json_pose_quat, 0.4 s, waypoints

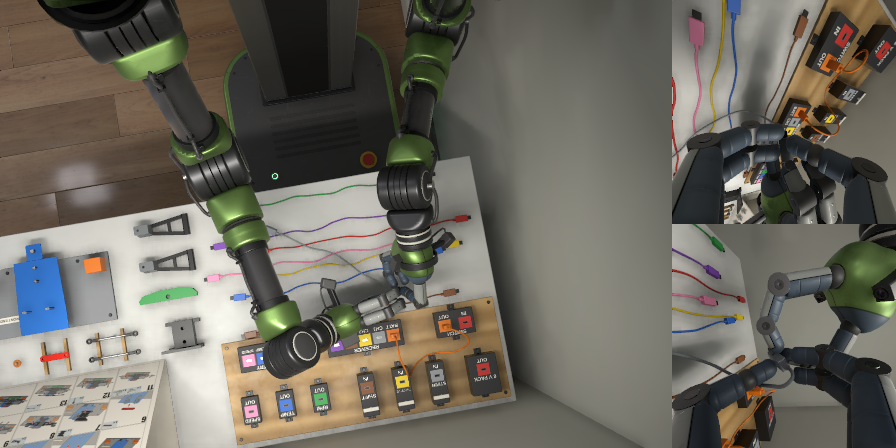R 511 92 125, -25 96 -13, 7 15 99, 13, tips 0 -16 129, 12 15 130, -12 15 131. L 503 96 114, 46 -19 -86, 87 30 40, 3, tips 0 11 129, 12 -9 130, -12 -10 130. Base. Camera 461 -22 1401, -7 2 -100, 18 98 0
{"right": {"position": [0.511, 0.092, 0.125], "rotation": [0.117, 0.057, -0.751, -0.648], "gripper": 0.013, "thumb": [0.000, -0.016, 0.129], "index": [0.012, 0.015, 0.130], "middle": [-0.012, 0.015, 0.131]}, "left": {"position": [0.503, 0.096, 0.114], "rotation": [0.251, 0.587, 0.767, 0.068], "gripper": 0.003, "thumb": [0.000, 0.011, 0.129], "index": [0.012, -0.009, 0.130], "middle": [-0.012, -0.010, 0.130]}, "base": [0.000, 0.000, 0.000]}

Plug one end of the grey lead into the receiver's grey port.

{"right": {"position": [0.514, 0.092, 0.126], "rotation": [0.071, -0.008, -0.784, -0.617], "thumb": [0.000, -0.015, 0.129]}, "left": {"gripper": 0.001, "thumb": [0.000, 0.008, 0.128], "index": [0.012, -0.009, 0.129], "middle": [-0.012, -0.009, 0.129]}}
